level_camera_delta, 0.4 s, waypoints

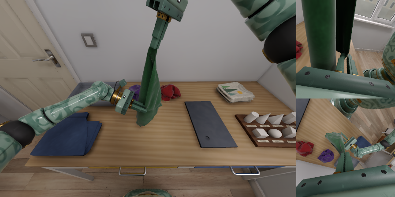R 22 108 337, -31 94 -12, -61 -29 -74, 2. L -16 379 298, 91 37 -19, -20 -1 -98, 9. Base. Head 0 46. Camera 598, 0 72 70, 100 0 0

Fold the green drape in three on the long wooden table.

R519491512495522506498 L481483513507494510496 B500500500
